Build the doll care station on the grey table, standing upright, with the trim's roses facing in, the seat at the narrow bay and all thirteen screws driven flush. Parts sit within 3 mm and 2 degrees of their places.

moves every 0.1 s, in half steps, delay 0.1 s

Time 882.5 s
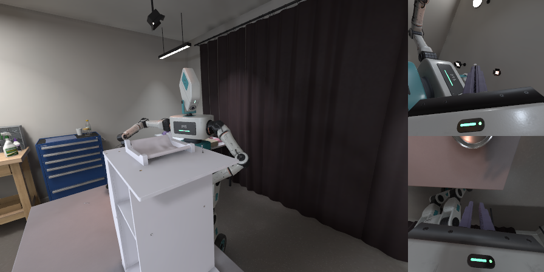C512 R350634600531593521444500583018e354553658 L460575513454418535503459409002e554594497

B496500558
R500500500 B496500554
B496500550
B497500546
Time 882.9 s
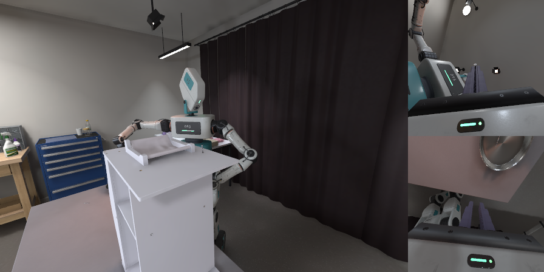C512 R352634577526593526429500570018e344553632 L477575513448418525521459411002e574594518

B497500541
R500500500 B497500536
B498500531
B498500526
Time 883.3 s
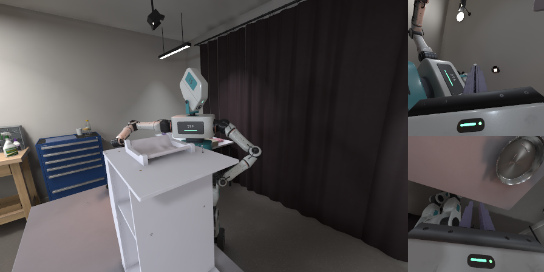C512 R355634566523593529422500563018e342553621 L486575514446418519530459414002e582594528

L499500499 B498500521
B499500516
R500500503 B499500511
L499500499 B500500506
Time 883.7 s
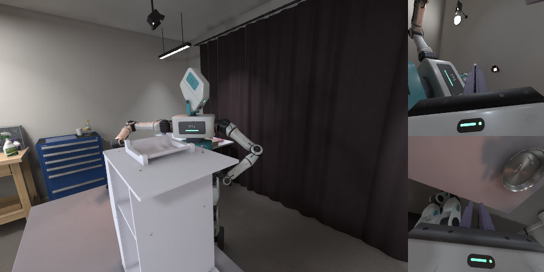C512 R358634559521593530418500558018e341553612 L491575516445418516535459416002e586594536

hold
hold
hold
hold
